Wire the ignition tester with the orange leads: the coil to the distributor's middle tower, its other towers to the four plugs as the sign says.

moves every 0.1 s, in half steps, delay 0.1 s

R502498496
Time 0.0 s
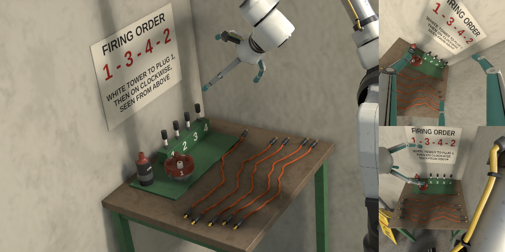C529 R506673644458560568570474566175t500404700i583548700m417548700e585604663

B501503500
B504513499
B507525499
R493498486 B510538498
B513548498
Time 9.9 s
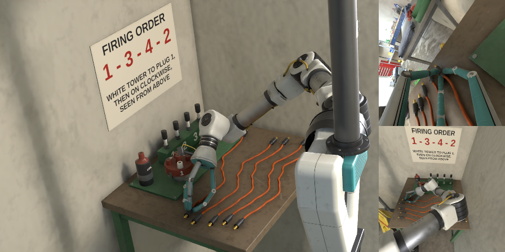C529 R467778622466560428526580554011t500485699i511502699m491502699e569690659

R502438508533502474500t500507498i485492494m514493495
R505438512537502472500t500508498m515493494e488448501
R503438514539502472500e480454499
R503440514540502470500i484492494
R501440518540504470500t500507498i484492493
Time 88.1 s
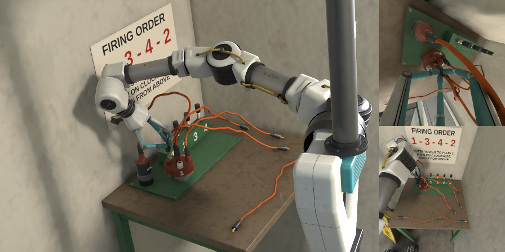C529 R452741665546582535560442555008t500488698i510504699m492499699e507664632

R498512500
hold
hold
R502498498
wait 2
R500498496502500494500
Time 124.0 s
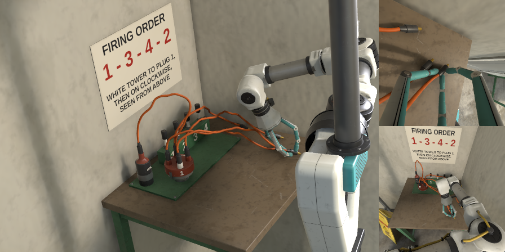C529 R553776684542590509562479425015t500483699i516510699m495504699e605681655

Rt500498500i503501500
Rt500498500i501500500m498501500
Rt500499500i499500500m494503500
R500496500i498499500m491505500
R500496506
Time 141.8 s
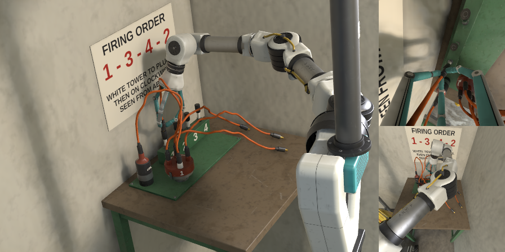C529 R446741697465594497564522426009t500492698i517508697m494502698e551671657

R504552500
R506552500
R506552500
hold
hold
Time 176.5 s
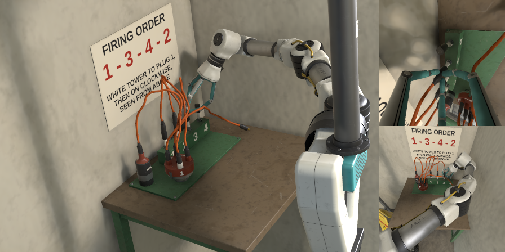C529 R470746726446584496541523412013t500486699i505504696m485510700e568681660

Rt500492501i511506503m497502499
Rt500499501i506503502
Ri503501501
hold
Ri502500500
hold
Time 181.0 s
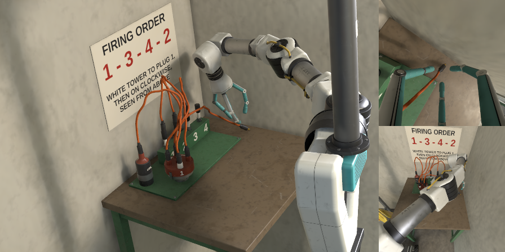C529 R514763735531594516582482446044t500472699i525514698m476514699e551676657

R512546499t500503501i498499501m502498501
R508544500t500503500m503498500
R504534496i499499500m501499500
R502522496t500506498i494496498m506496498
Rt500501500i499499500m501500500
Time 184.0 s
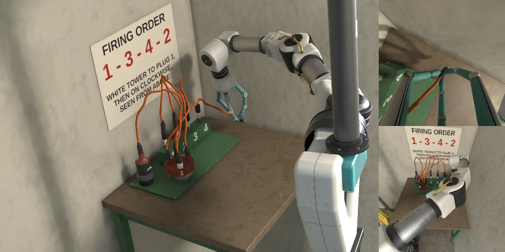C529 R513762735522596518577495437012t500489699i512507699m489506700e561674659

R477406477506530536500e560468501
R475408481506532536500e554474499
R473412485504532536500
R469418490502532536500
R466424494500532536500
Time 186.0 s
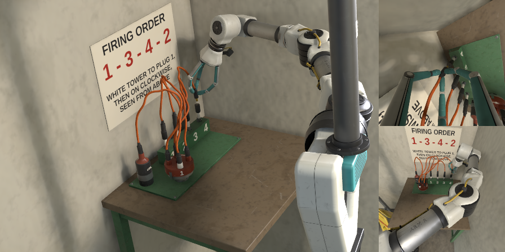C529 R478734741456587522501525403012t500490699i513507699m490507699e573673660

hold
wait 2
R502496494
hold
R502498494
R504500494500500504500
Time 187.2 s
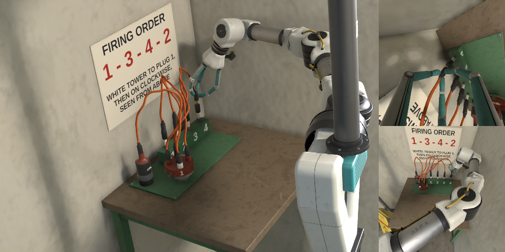C529 R478736741452585522500525403012t500490699i513507699m490507699e576675660

R502508494
R500506494
R502504496
hold
R502502496i489497496
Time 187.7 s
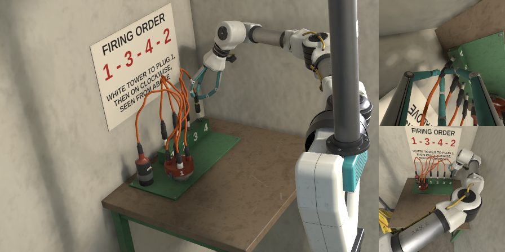C529 R478738740451584521499524403012t500490699i512507699m489507699e577676660

hold
hold
hold
R502504496
R502508494
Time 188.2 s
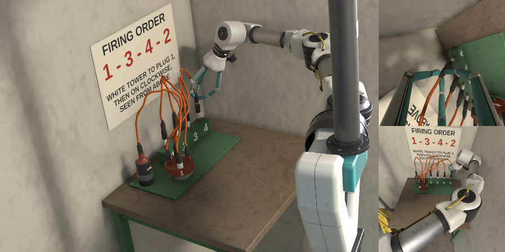C529 R478738740451584521499524403012t500490699i512507699m489506699e577676660

R502514494
R504520494
R504526494
R506528494
R506532494t500508498i490496497m512495496
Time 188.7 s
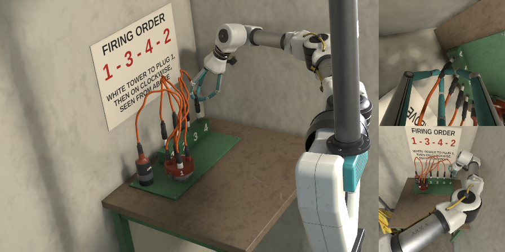C529 R478740740450584522499524403012t500489699i511507698m488506700e577677660

R506536496t500509497i491495497m516495495
R508542498t500511497i491495498m519495494
R508548498t500513495i489493496m519494494
R506550498t500515494i489493496m521494493
R506544498t500516494i488493496m523493493
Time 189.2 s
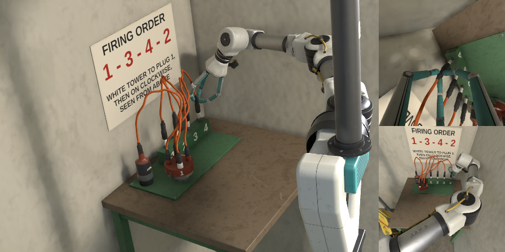C529 R479743740449583522499525403012t500487700i505504695m483504700e578678660

R502536498t500517494i491493498m525492491
Rt500518494i490493498m527491491
Rt500519493i489493497m529491489
Rt500520493i488492497m530490489
Rt500521492i487491496m532490488
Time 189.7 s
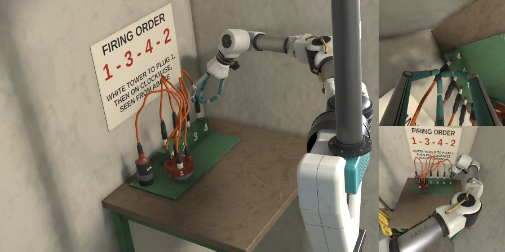C529 R479744739449583522498525403010t500487699i502502693m482503700e579679660

Rt500522492i486491495m533489487
R498530498t500523491i485490494m534488486
R498524498t500524491i484489494m536487486
R496514498t500525490i483489493m537487484
R494504500t500525490i482488492m539486483
R494496500t500526489i481487491m540485482
R494494498t500527489i479486490m541484482
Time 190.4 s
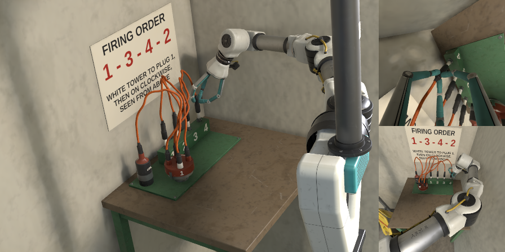C529 R480744740450584522499524403010t500488698i501503694m481503700e578679660

R494492498t500513495i489492495m521491492
Rt500499500i499499499m500499500
Rt500498500i500499499m499499500
Rt500498500i501499500m498499500
Rt500498500i501500500m498500500
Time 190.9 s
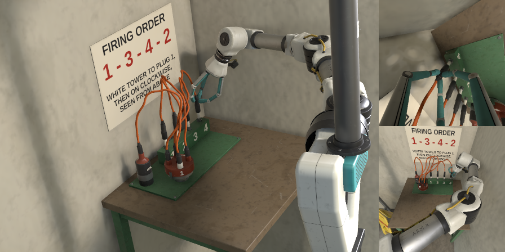C529 R479744740451585521499524403013t500487698i503505694m481505700e578678660

Rt500497500i502500500m497500499
Rt500491500i510505502m496505499
Rt500490501i515507505m499505500
Rt500494501i517508506m501505500
Ri508503503
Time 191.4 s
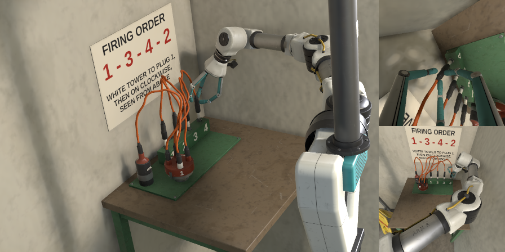C529 R478743740451585521499524403028t500478699i513509696m477509700e577678660

hold
Rm501501500
Ri499499500
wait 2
R506492492
R509486489e504492500
R523472481
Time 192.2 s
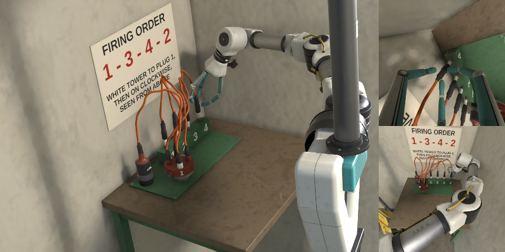C529 R479743740451585521499524403034t500477699i520512700m479512700e578678660

R535460470
R554448457
R567442444t500497500i502502500m498501500
R574436430i503502500m498502500
R576432418i502501500
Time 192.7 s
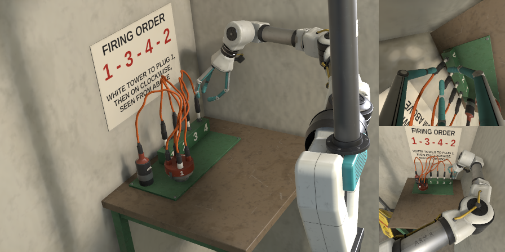C529 R486736734451584522499524403035t500476699i521512700m479512700e590675659

R573430406t500494500i505503500m495503500
R569430398t500497500i502501500m498501500
R563434399t500493500i506504500m494503500
R555440409t500498500i502501500m498501500
R540454430t500494500i506503500m494503500
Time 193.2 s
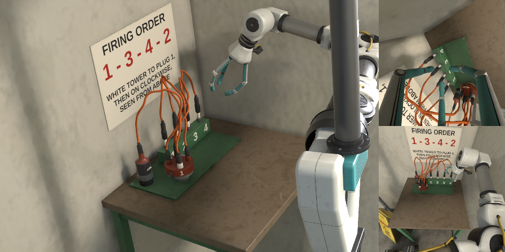C529 R500723718451584522499525403046t500470699i525515700m475515700e611679653

R527468451
R515482471
Re504508496
hold
hold
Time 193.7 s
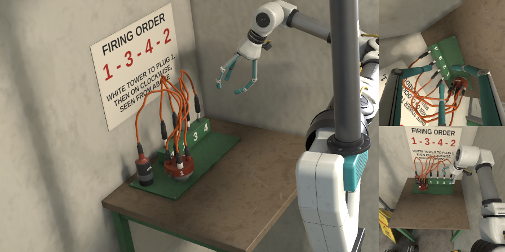C529 R507716706451584522499524403060t500464699i531518700m469518700e617681650

hold
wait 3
R500496498
R498496498
hold
hold
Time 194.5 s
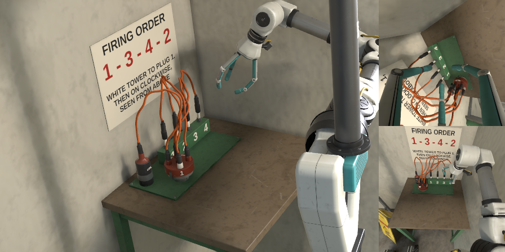C529 R507716706451585521499524403060t500464699i531518700m469518700e617682650

hold
hold
hold
hold
hold
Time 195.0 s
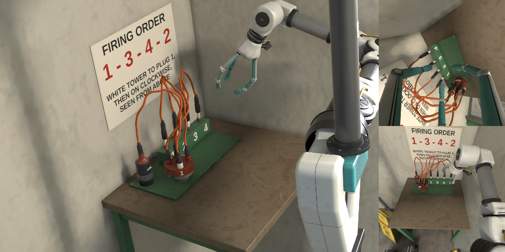C529 R507716706451585521499524403060t500464699i531518700m469518700e617682650

hold
hold
hold
hold
hold
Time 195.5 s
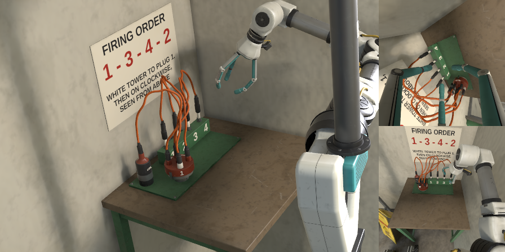C529 R507716706451585521499524403060t500464699i531518700m469518700e617682650

done
